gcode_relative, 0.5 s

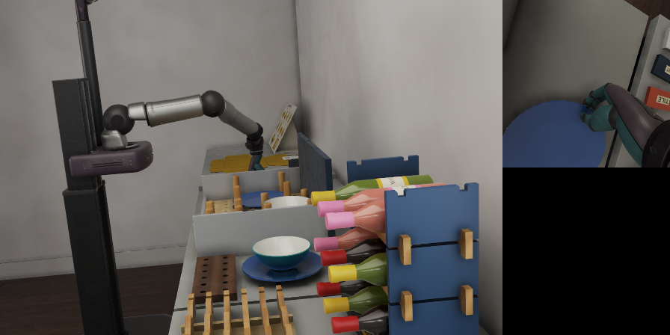R 603 290 35, 60 -21 -77, -73 25 -63, 0, tips 15 45 122, 23 61 124, 6 60 124, -10 42 56, -22 42 51. Base. Camera 498 -1981 556, 2 98 -19, 100 -4 -8

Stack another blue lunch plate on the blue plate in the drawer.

G91 G1 X-2.1 Y1.2 Z20.2 A-7.1 B-19.4 C1.2 S0.0
